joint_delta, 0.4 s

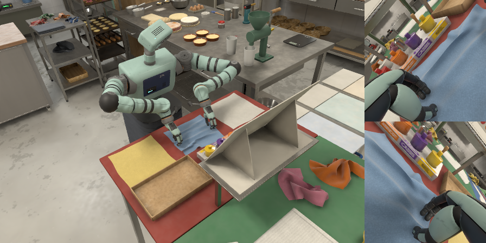R joints 116 58 -106 131 -152 84 -91, 478 -113 852, 0 0 -100, 100 -7 0, 22, tips 13 25 103, 18 61 105, 4 60 104. L joints 85 58 -70 127 78 -101 118, 493 101 852, -1 0 -100, -100 8 1, 21, tips 14 -26 102, 18 -61 105, 3 -60 104. Torso joints 153. Base. Camera 1391 -661 1828, -66 43 -62, 59 80 -7

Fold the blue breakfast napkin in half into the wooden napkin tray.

R497501500498505495498498t499499501i500494500m500498500 L498499498498502501498516t499512502i500496501m500496501
